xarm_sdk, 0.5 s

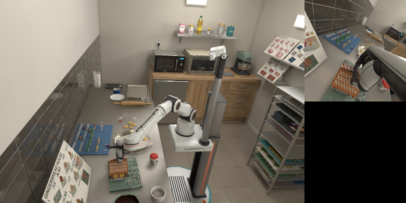R 613 379 148, 17 -2 -98, 12 -99 4, 0, tips 24 53 154, 27 77 157, 9 63 92, -15 60 82, -31 59 74. Base. Camera 558 1387 1100, -12 -88 -46, -99 11 6
arm.set_servo_cartesian([612.6, 378.8, 147.8, 177.4, -9.7, 7.3])
arm.set_gripper_position(0)
arm.move_thumb(24.4, 52.5, 154.5)
arm.move_index(26.6, 76.7, 156.6)
arm.move_middle(9.3, 62.8, 91.8)
arm.move_ring(-14.6, 59.6, 81.5)
arm.move_little(-31.0, 58.8, 74.1)
base.move(0.0, 0.0, 0.0)

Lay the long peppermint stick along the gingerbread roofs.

arm.set_servo_cartesian([617.5, 377.2, 143.9, 178.1, -10.8, 4.5])
arm.set_gripper_position(4)
arm.move_thumb(24.8, 56.3, 152.6)
arm.move_index(26.7, 74.6, 155.6)
arm.move_middle(9.4, 62.7, 96.4)
arm.move_ring(-14.4, 59.2, 85.5)
arm.move_little(-30.0, 57.8, 77.1)
base.move(0.0, 0.2, 0.0)
